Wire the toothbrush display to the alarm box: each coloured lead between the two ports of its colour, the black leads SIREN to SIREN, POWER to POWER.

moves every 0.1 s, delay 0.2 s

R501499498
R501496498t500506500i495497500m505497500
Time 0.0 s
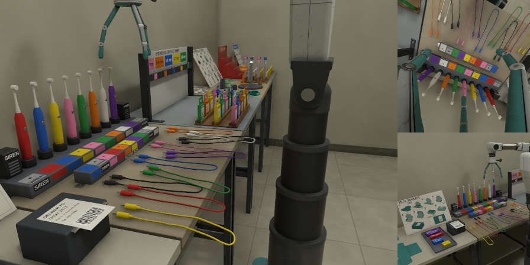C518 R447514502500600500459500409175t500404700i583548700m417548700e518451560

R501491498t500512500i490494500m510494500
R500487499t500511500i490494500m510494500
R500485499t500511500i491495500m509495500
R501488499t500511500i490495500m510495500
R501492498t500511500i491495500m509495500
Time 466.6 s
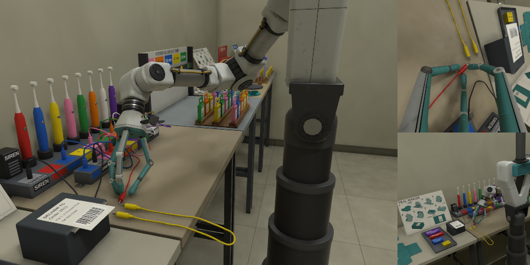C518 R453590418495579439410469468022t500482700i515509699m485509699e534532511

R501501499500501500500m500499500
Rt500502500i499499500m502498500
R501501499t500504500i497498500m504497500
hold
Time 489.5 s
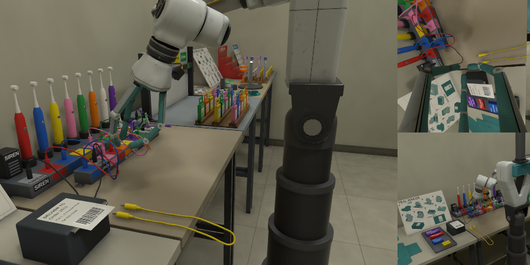C518 R461554408454588513540534415022t500483700i515509700m485509700e480486487

R515521491513481501500
R514521492513481501500
R513522493513481501500
R513522493514481501500
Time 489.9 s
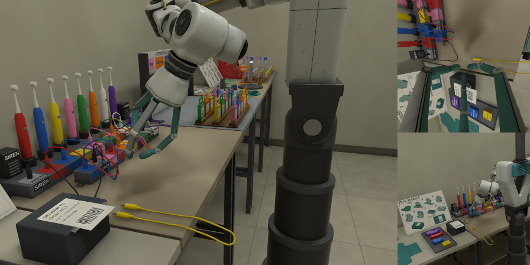C518 R466561405449585515558546433022t500483700i515509700m485509700e477486479

R513522492514481501500
R513522492513481501500
R513521493512482501500
R512519494511484501500
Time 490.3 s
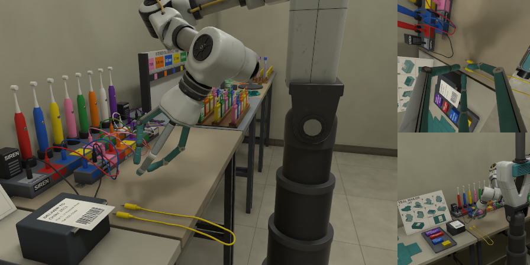C518 R471569403444581517571557459022t500483700i515509700m485509700e475486470

R509515495509487501500
R506510496506491500500
hold
hold
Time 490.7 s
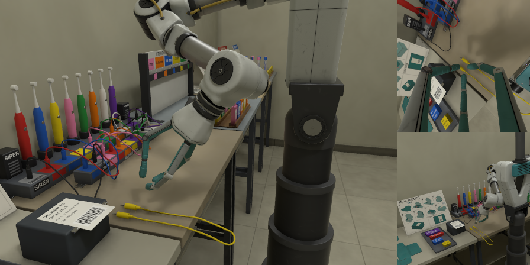C518 R474575401440579516576562478022t500483700i515509700m485509700e474487463

R501500498
hold
R501499498501500500500
R501499499
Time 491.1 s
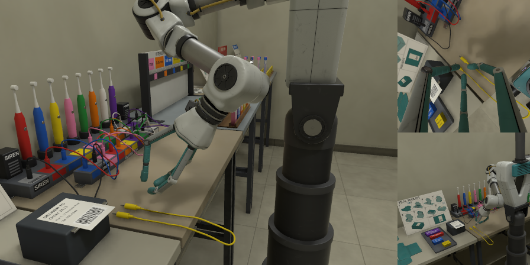C518 R474576401440579516576562480022t500483700i515509700m485509700e474487463

hold
R500500499
R497503500
R493508501
R486516504500501500500
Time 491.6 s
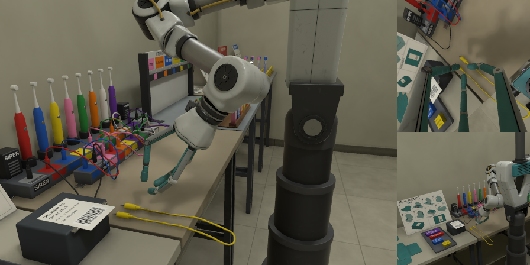C518 R474576401440579516576562480022t500483700i515509700m485509700e474487462

R479523507
R476527508
R477526508500501500500
R483521506
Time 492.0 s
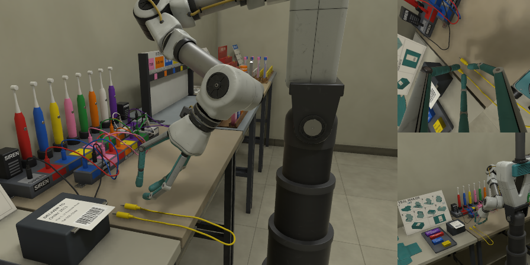C518 R469582403441579517576562480022t500483700i515509700m485509700e474488465

R488516503499501500500
R493512501
R495510501e504509506
Re504508505
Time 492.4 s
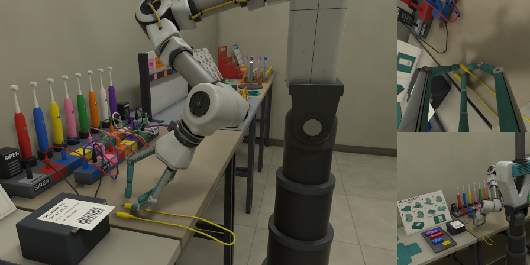C518 R462590405441579517576562478022t500483700i515509700m485509700e475490467

R499503500
Ri500501500m500501500
Rt500503500i497500500m503500500
Rt500505500i496499501m504499501
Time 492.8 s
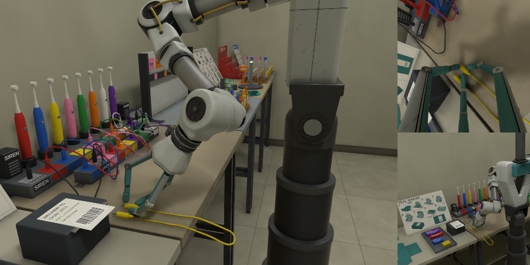C518 R462591405441579517576561478021t500483700i515507699m485507699e476492468

hold
Rt500504499i495499499m505499499
Rt500505498i493498497m506498497
Rt500506498i492497497m507497497
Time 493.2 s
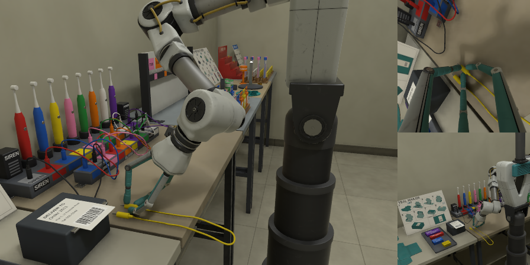C518 R461591405441579517576561478011t500489699i511505699m489505699e476492468

Rm507497498
Rm508497498
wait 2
R501499499
R501494499
R500489502
R499480511i492498498
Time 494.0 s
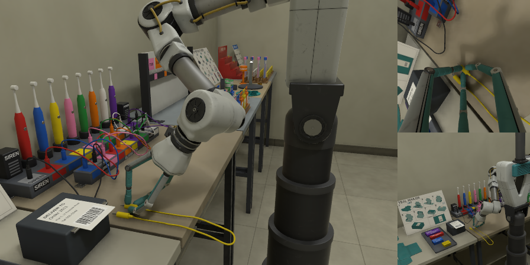C518 R462591405441579517576562478010t500490699i511505699m489505699e476491468

R498475523t500501500i493498498m507498498
R498476536500501499500i493499498m507499498e512490551
R499482546499501497500t500500501i494499498m506500498e527505571
R501488553499501495500t500499501i495500499m505500499e541517584
